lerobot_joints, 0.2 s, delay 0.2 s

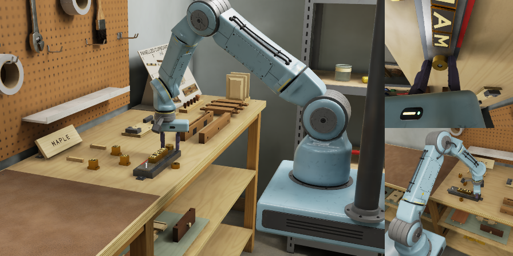R joints 0 49 -22 100 17 42 21, 574 -138 38, 1 0 -100, 94 35 0, 35. Torso joints 538. Base. Camera -49 1279 551, 33 -90 -28, -94 -35 1
{"j1.pos": 0.5, "j2.pos": 48.7, "j3.pos": -21.5, "j4.pos": 100.1, "j5.pos": 17.0, "j6.pos": 41.9, "j7.pos": 20.9, "grip.pos": 49, "t1.pos": 538.4, "forward.pos": 0.0, "left.pos": 0.0, "turn_left.pos": 0.0}

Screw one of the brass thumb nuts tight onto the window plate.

{"j1.pos": 10.1, "j2.pos": 45.6, "j3.pos": -6.4, "j4.pos": 103.0, "j5.pos": 0.8, "j6.pos": 36.6, "j7.pos": -16.3, "grip.pos": 49, "t1.pos": 538.4, "forward.pos": 0.0, "left.pos": -0.1, "turn_left.pos": 0.0}
